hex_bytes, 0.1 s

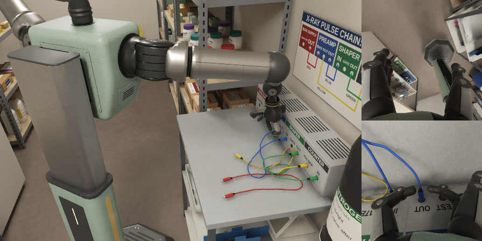R 379 771 1083, 13 99 5, -16 -3 99, 21, tips 0 -20 129, 23 101 131, 0 19 131, -23 101 130. L -466 492 1344, 0 100 0, 88 0 -47, 126, tips 0 76 145, 23 -74 147, 0 -74 147, -23 -74 147. Camera 819, -2 54 84, 100 4 0

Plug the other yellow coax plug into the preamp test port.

800800800800800800D1A80080080080080D7EC800800800800800800800800800800800800000800800800800800800800800800800800800
